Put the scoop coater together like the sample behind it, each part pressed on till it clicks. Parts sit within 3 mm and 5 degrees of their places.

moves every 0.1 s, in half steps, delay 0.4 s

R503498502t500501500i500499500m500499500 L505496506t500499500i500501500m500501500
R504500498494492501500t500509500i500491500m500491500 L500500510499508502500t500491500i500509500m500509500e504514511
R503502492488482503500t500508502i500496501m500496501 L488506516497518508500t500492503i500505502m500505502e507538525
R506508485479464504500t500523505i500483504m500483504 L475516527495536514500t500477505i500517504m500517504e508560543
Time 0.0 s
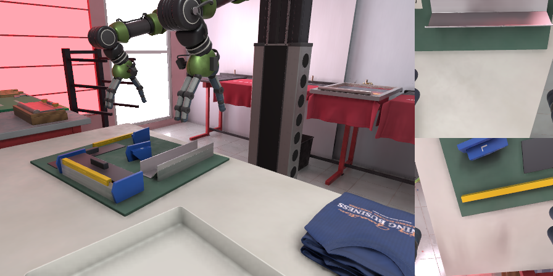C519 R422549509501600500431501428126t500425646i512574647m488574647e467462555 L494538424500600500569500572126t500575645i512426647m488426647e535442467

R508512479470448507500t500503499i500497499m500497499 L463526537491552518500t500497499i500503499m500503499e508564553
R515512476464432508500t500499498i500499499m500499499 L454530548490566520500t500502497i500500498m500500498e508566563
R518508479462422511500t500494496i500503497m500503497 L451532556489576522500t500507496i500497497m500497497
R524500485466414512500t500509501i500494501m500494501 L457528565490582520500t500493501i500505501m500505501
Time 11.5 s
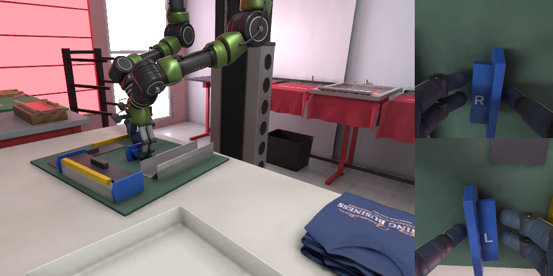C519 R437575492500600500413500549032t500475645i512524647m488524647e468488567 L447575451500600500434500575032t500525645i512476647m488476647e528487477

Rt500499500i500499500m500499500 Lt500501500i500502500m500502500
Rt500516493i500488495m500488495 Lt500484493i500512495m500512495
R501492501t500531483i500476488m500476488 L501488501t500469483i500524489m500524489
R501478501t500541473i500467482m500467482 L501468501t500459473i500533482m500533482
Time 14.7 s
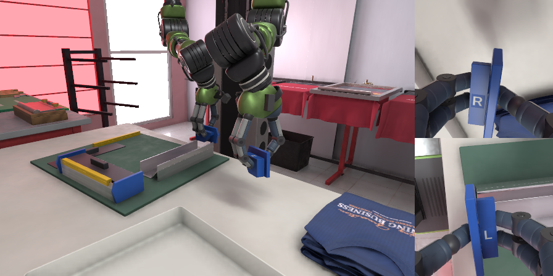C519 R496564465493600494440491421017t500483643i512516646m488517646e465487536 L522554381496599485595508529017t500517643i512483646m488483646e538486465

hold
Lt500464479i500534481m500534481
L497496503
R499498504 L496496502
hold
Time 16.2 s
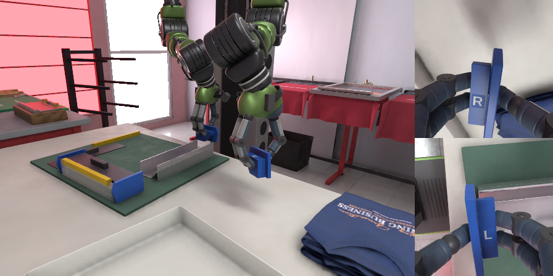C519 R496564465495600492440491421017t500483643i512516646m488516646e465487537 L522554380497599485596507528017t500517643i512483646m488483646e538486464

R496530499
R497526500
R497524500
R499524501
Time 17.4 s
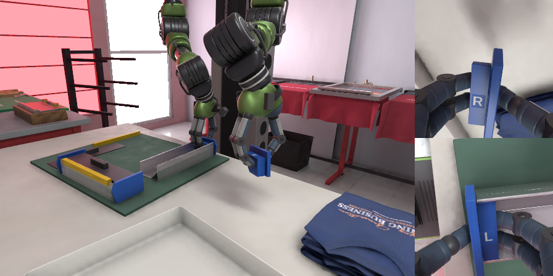C519 R494574465495600492439490421016t500483641i512517645m488516645e466486533 L522553381497599485596507528017t500517643i512484646m488484646e537486464

hold
hold
hold
R500502503
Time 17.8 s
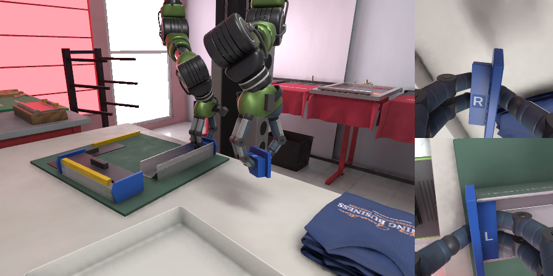C519 R494574465495600492440490421017t500483642i512517645m488517645e466487534 L522554380497599485596507528017t500518643i512484646m488484646e537486464

hold
hold
R500500503t500520491i500483493m500483493 L488500510501514499500
R500498503t500501500i500499500m500499500 L474502517501530496500
R500496503t500499500i500501500m500501500 L455502529502550491500
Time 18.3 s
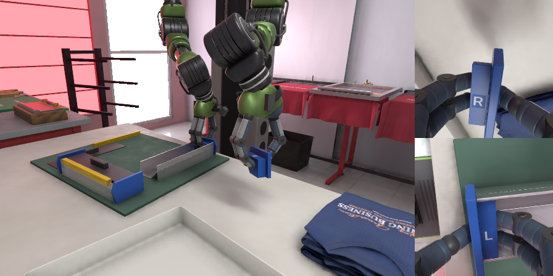C519 R494574465495600492440491421017t500483642i512517645m488517646e466487534 L522554380497599485596507528017t500518643i512484646m488484646e538486464

R500492503t500498500i500502500m500502500 L441504535504566490500
R499478504t500497500i500503500m500503500 L428504543504580487500
R493462505500502500500t500491501i500510500m500510500 L422506548506588487500
R468450514499518499500t500485502i500513500m500513500 L417506549506592487500
R436450526498536496500t500488502 L417508549507594490500
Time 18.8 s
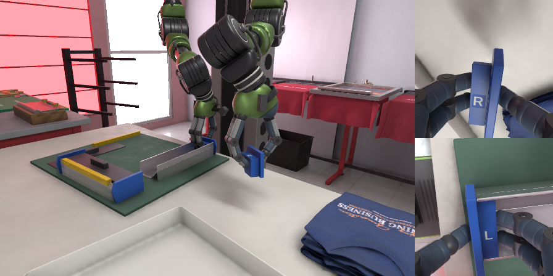C519 R494574465495600492440491421020t500481643i512519646m488518646e466487534 L518554382497599486599505515017t500518643i512484646m488484646e537486466

R401462540500556494500t500494501i500506500 L417508549507594490500
R376478550501568493500t500498501 L417506549507596493500
R364490555501574493500 L416506551507596493500
R361494555500578494500 L416506548508594494500
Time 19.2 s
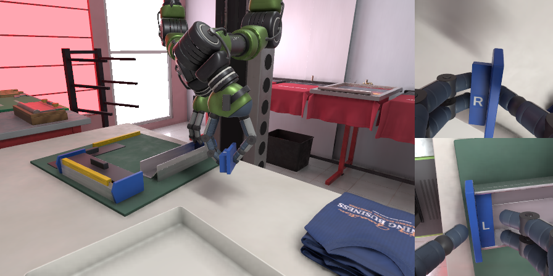C519 R493569465495600492438491422036t500473644i512527646m488526646e465487537 L506555390499600491594498467017t500518643i512484646m488484646e537488472

R361496555500580494500 L417508549508594494500
R361496555501580496500 L419508548510594495500
R361496555501580496500 L419508548510596498500
R361496555503580497500 L417508546511594499500
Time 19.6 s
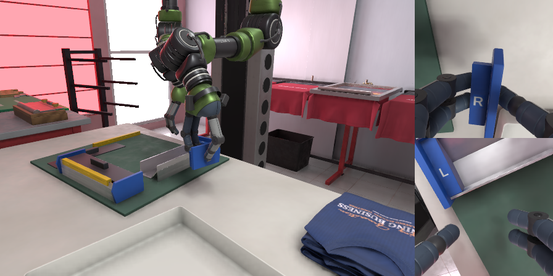C519 R475564473497600494414494449049t500466645i512532646m488533646e460489552 L492557398501600495563496423017t500518643i512484646m488484646e538488478

R360498553503580497500 L417508546511594499500
R360498553504578498500 L420508546510592501500
R368498550504574498500 L426512543510586501500
R382498547503568500500 L435516538509576502500
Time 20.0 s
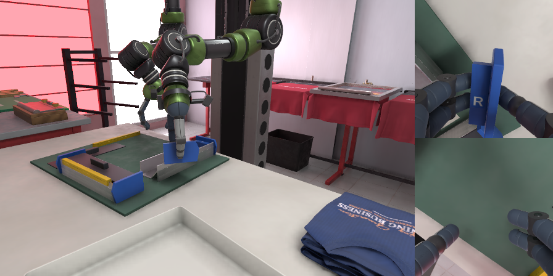C519 R455563481498600496401498486049t500466645i512532646m488533646e462489563 L480558405503600499520499402017t500518643i512484646m488484646e539489480

R406498538503554500500 L455520526506554503500
R429498527501540501500 L474522517506534503500
R458498516501524501500 L489516509
L496508504501506501500
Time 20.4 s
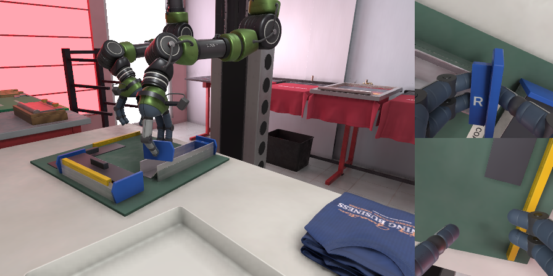C519 R429563491500600498407501536049t500466645i512532646m488533646e467489563 L465560414505600504461506408017t500518643i512484646m488484646e537488480

hold
R499500501501500501500 L501500501
Lt500465481i500534480m500534480
hold
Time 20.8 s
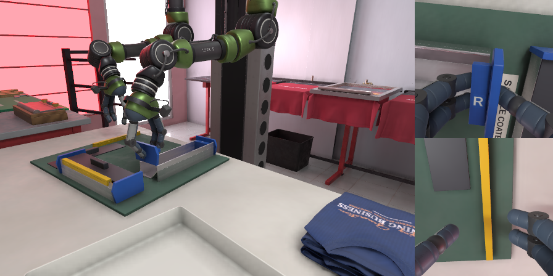C519 R415562496500600499420501559049t500466645i512532646m488533646e467489561 L459563418506600506439508421017t500518643i512484646m488484646e535488478

hold
R503498500
L504500501
R504498498
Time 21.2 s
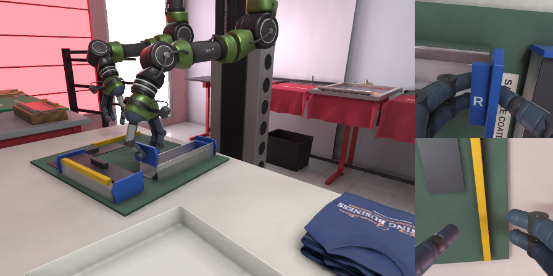C519 R415562497500600500421500561049t500466645i512532646m488533646e467489561 L459564418505600506439508421017t500518643i512484646m488484646e535488478

hold
hold
hold
hold
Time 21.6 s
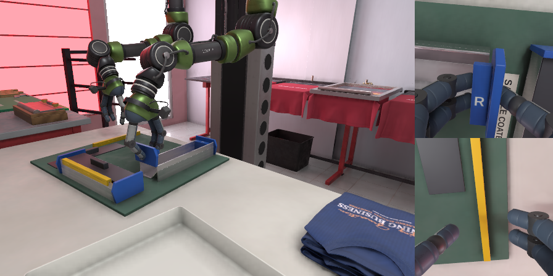C519 R415562497500600500421500561049t500466645i512532646m488533646e467489561 L459564418505600506439508421017t500518644i512484646m488484646e535488478

R501510501t500505500i500496500m500496500 L500498500499500504500
R503524503 L500500500498500509500
R503542503m500496500 L503508500
R503554503t500505500i500496500m500496500 L503518500
R501558501t500505500i500496500m500496500 L503532503
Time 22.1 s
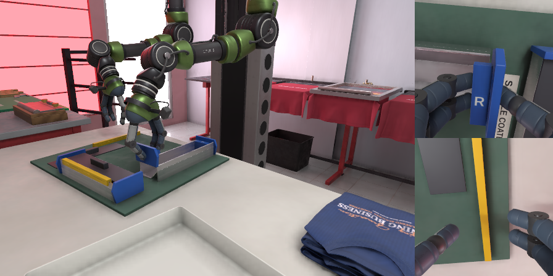C519 R415562496500600500420500561049t500466645i512532646m488533646e466489561 L459564418505600506439508421017t500518644i512484646m488484646e535488478

R501558501i500496500m500496500 L500540506
R500548500t500505500i500496500m500496500 L502542507
R501538501t500504500i500496500m500496500 L502538507499500501500
R501522501t500504500i500496500m500496500 L505530507
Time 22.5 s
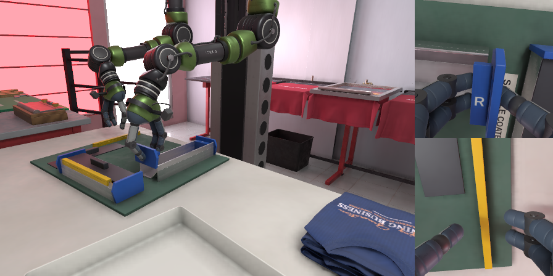C519 R415568496500600500421500561040t500471645i512528646m488529646e466489560 L459565418502600505439505421017t500518644i512484646m488484646e536488479

R501512501t500504500i500496500m500496500 L505526507
R501504501t500504500i500496500m500496500 L503522506
Rt500504500i500496500m500496500 L503524503
Rt500504500i500496500m500496500 L504528504
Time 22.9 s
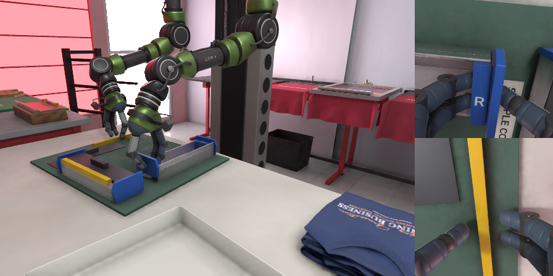C519 R415577496500600500421500561030t500477645i512524646m488524646e463489558 L459572418502600505439505421017t500518644i512484645m488484645e535488478

Rt500504500i500496500m500496500 L504534504
Rt500504500i500496500m500496500 L506534505t500461475i500531484m500531484
Rt500504500i500496500m500496500
Rt500504500i500496500m500496500 L506524505
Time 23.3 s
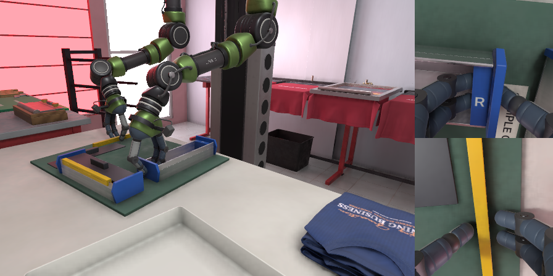C519 R415578497500600500421500561021t500481645i512519646m488519646e463489558 L459575419501600504439504421017t500518644i512484645m488485645e534488478

Rt500505500i500496500m500496500 L506512505
Rt500499500i500501500m500496500 L504506504
Rt500508496i500495498m500494498 L504500504
Rt500524486i500482491m500482491
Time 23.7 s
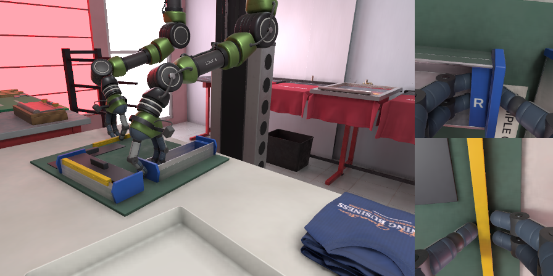C519 R415578497500600500421500561012t500486645i512515646m488515646e463489558 L459576418500600503438503421017t500517643i512483645m488483645e534488478

Rt500537474i500471484m500472484
Rt500538472i500468482m500468481
Rt500536474
Rt500535475
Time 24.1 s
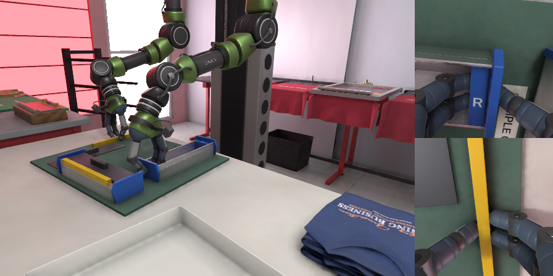C519 R415579496500600500421500561009t500487645i512514646m488513647e463489558 L459575418501600504439504421017t500517643i512483645m488483645e534488478

Ri500468481m500468481
R501488501 L503500503t500480490i500518493m500518493
R501468501 L503498503t500501500i500501500m500501500
R503440500 L503496503t500501500i500499500m500499500
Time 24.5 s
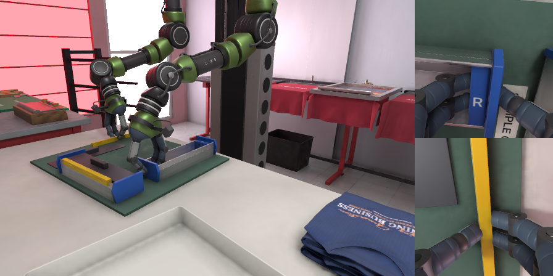C519 R415579496500600500421500561005t500491643i512513646m488512646e463489558 L459575418501600504439504421017t500517643i512483645m488483645e534488478

R510414495 L503494503t500502500i500497500m500497500
R529408480 L503488503t500502500i500496500m500496500
R555422458501500501500 L503480503t500508500i500490500m500490500
R580448435503500503500 L506464500t500512502i500490501m500489501
R601474419503500506500 L511446494500498500500i500491501
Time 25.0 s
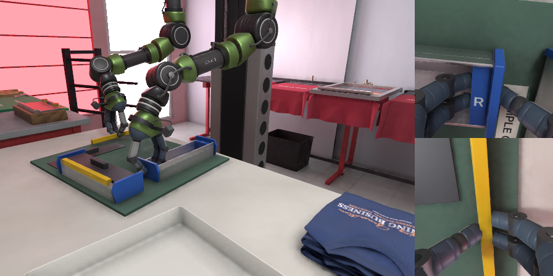C519 R415576496500600500421500561005t500491643i512513646m488512646e464489559 L459575419501600505439505421020t500519643i512483646m488483646e534488478

R609490410t500534476i500467481m500468480 L523434483500494500500t500505502
R613498408502500504500 L543434474500488500500
R613498405 L559440465497482500500
R615500407503500503500 L570446456497480500500m500499500
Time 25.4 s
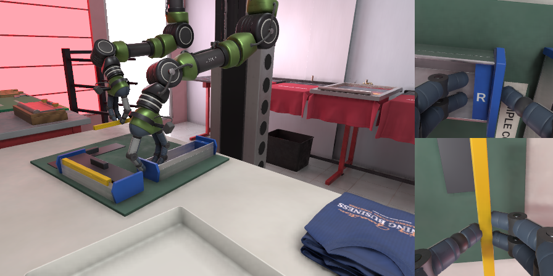C519 R422561491499600501421499561005t500491643i512513646m488512646e467489563 L459572419501600505439504421036t500527644i512474646m488474646e536488479

R615500407 L576452453497478500500
R615500407502500504500 L577454451497478500500
R615498407 L578458452499476499500
R615498407502500504500 L578456452497476500500
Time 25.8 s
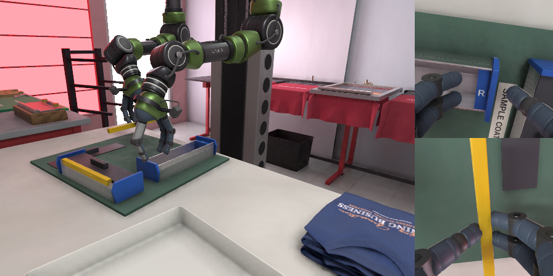C519 R439560475496600503421495560005t500491643i512513646m488512646e463489562 L465562415501600504443504418045t500532646i512470647m488470647e540489481

R615500407 L578456452497476500500
R613500408503500503500 L578456452496478499500
R605504414 L574458454497478497500
R590510428500500503500 L570460456497480497500
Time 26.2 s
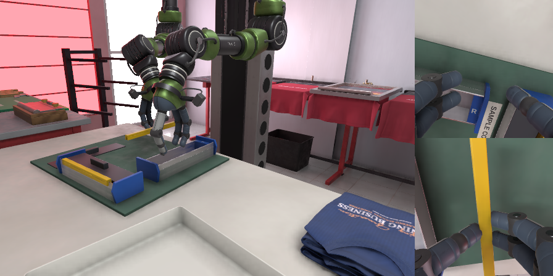C519 R458560459493600505421491560005t500491643i512513646m488512646e459489552 L477554406500600503454503411046t500532646i512470647m488469647e544489484

R567518447 L559466465499482499500
R540524471 L545474474497486500500
R519522488500500500500t500534477m500467479 L530482484
L514490494499496499500
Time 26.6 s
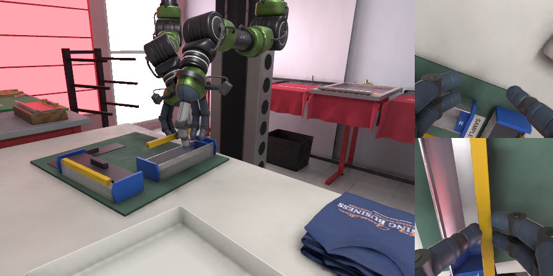C519 R476560443491599507421488560005t500491643i512513646m488512646e461487535 L490547398500600501466501406046t500532646i512470647m488469647e545489485

L506494500
hold
hold
hold
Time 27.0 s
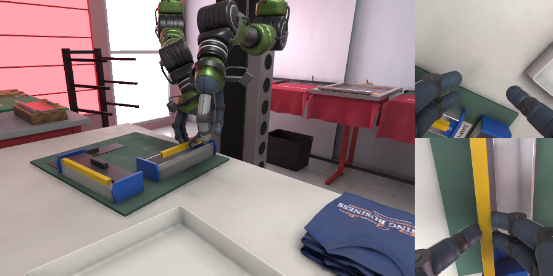C519 R485564436490599508421487560005t500491643i512513646m488512646e464484526 L498542392499600500475500403046t500532646i512470647m488469647e545489485

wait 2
R497498503 L497498503
hold
Rt500533478i500467480
hold
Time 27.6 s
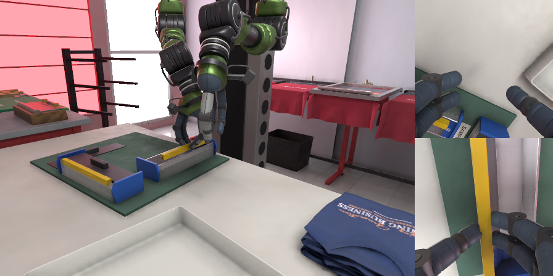C519 R485565436490599508421488560005t500491643i512513646m488512646e464484525 L499542392500600500475500403046t500532646i512470647m488469647e545489484

hold
R499498504496498496500
R497500506492498490500
R497504506
R497508503
R499512501
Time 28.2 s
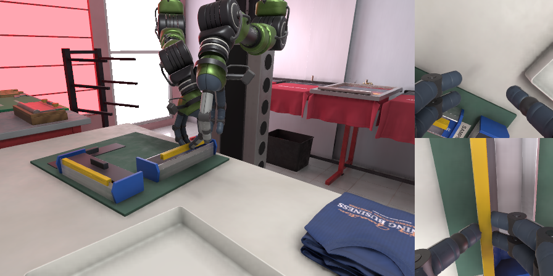C519 R484565436490599508421488560005t500490643i512513645m488512646e464484525 L499542392500600500475500403046t500532646i512470647m488469647e545489484

R499514501
R500516503
R500518503
R500522503
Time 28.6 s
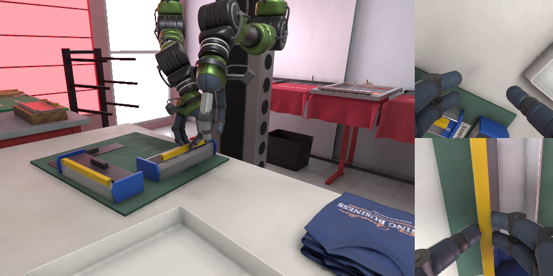C519 R484565436494600505420493560005t500490643i512513645m488512646e463485527 L499542392500600500475500403046t500532646i512470647m488469647e545489484

R499526504
R497528506
R496530507
R496530507t500536474i500469483m500470483
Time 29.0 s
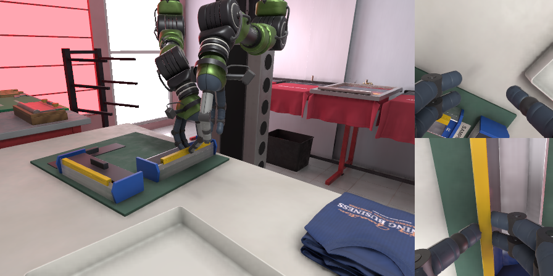C519 R484568436494600505420493560005t500490643i512513645m488512646e463485526 L499542392500600500475500403046t500532646i512470647m488469647e545489484

hold
R496520504
R496508504
R497500503
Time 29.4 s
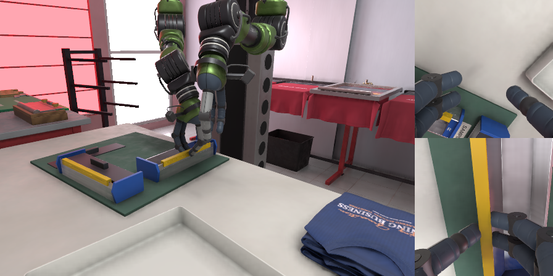C519 R484570436494600504420493560005t500490643i512512645m488512645e463484525 L499541392500600500475500403046t500532646i512470647m488469647e545489484

R497496503
R497496500
R497496500499498499500
hold
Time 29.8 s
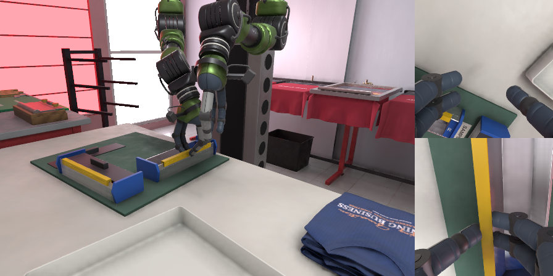C519 R485570436494600504420493560005t500491642i512513645m488513645e464484525 L499542392500600500475500403046t500532646i512470647m488469647e545489484

hold
hold
R500498503
Rt500519490i500482493m500483493
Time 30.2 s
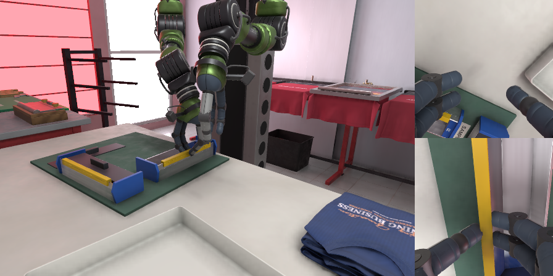C519 R484570436494600505420492560005t500491642i512513645m488513645e464484525 L499542391500600500475500403046t500532646i512470647m488469647e545489484

R500496503t500499500i500499500m500499500
R500494503t500499500i500501500m500501500
R500492503t500498500i500503500m500503500
R500482503t500498499i500503499m500503499
R499468504t500491500i500508500m500508500
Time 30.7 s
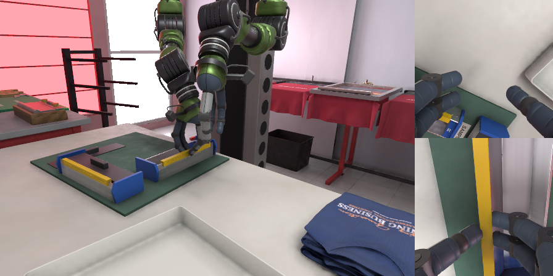C519 R484570436494600504420493559005t500491643i512513646m488513645e463484526 L499542392500600500475500403046t500532646i512470647m488469647e545489484

R481456509t500480501i500516500m500516500
R450450517t500481502i500515501m500516501
R411458527499502499500t500486502
R379474535i500505500
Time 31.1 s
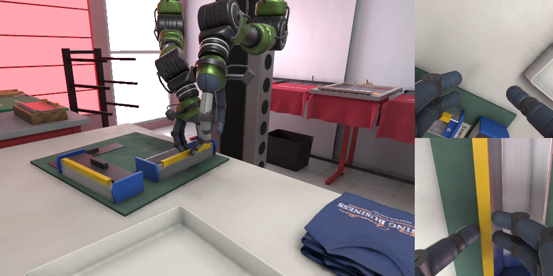C519 R484569436495600504420493559011t500488643i512516646m488516646e463484526 L499542392500600500475500403046t500532646i512470647m488469647e545489484

R363490540497502497500
R356496542
R355500544499502499500t500499500i500501500
R353500542499502499500
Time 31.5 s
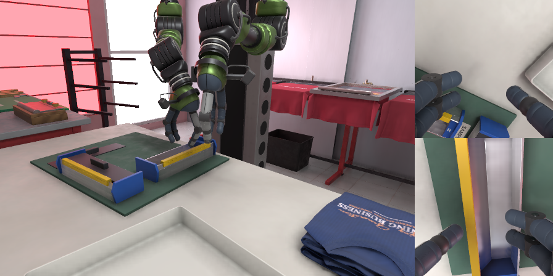C519 R478561438495600504420494559045t500469645i512531647m488531646e461486531 L499542392500600500475500403046t500532646i512470647m488469647e545489484

R352500544
R353498542499500499500
R352500544499500499500
R353500542499502499500
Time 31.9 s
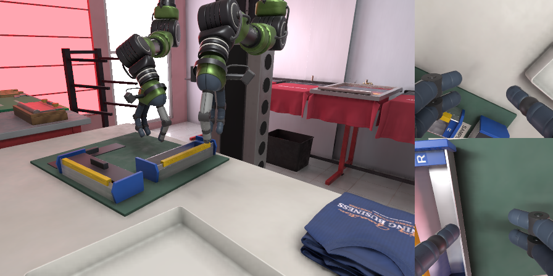C519 R455560445497600502420496560050t500466646i512533646m488533646e457488538 L499542392500600500475500403046t500532646i512470647m488469647e545489484

R360500541499502499500
R374502537
R399504530499500499500
R427508523
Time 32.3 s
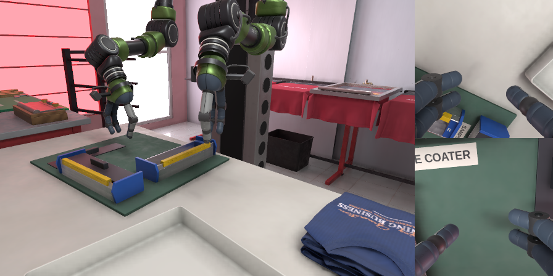C519 R430560452499600501421498561050t500466646i512533646m488533646e453488540 L499542392500600500475500403046t500532646i512470647m488469647e545489484

R457508515500500500500
hold
hold
hold
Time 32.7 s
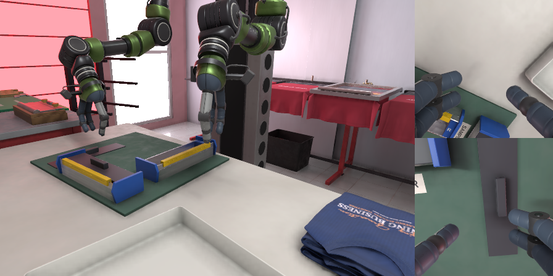C519 R408561459500600500421500561050t500466646i512533646m488533646e446486537 L499542392500600500475500403046t500532646i512470647m488469647e545489484

hold
hold
hold
hold
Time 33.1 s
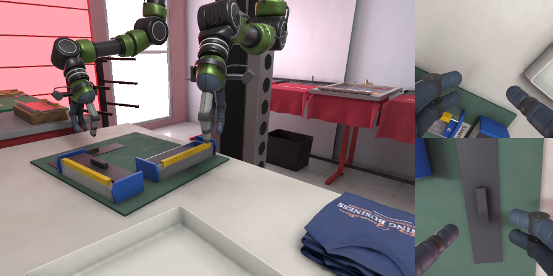C519 R403562460500600500421500561050t500466646i512533646m488533646e443486536 L499542392500600500475500403046t500532646i512470647m488469647e545489484

R503498500
hold
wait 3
R499510501t500505500i500495500m500495500
R499522501
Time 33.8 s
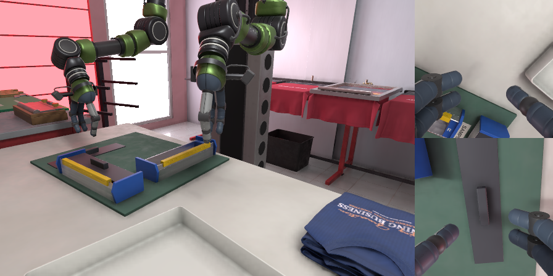C519 R403562460500600500421500561050t500466646i512533646m488533646e444486536 L499542392500600500475500403046t500532646i512470647m488469647e545489484

R500540500t500505500
R499552499500500500500t500505500i500495500m500495500
R500558500t500505500i500495500m500495500
R500558500t500505500m500495500
R501546501t500505500i500495500m500495500
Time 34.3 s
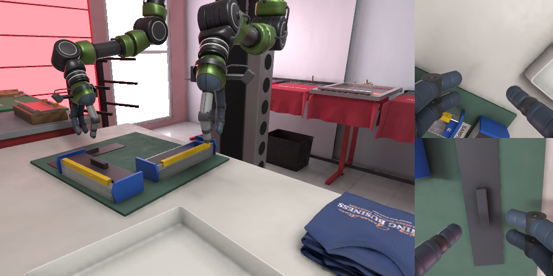C519 R403564460500600500421500561043t500469646i512530646m488529646e443486535 L499542392500600500475500403046t500532646i512470647m488469647e545489484

R501536501t500505500i500495500m500495500
R501522501t500505500m500495500
Rt500505500i500495500m500495500
Rt500505500i500496500m500495500
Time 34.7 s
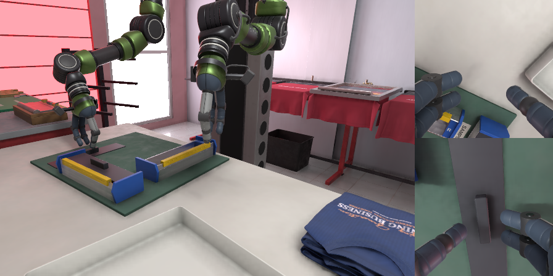C519 R403573460500600500421500562032t500475646i512525646m488524646e441484532 L499542392500600500475500403046t500532646i512470647m488469647e545489484

R501500501t500505500i500496500m500495500
Rt500505500i500495500m500495500
Rt500505500m500495500
Rt500505500i500495500m500495500
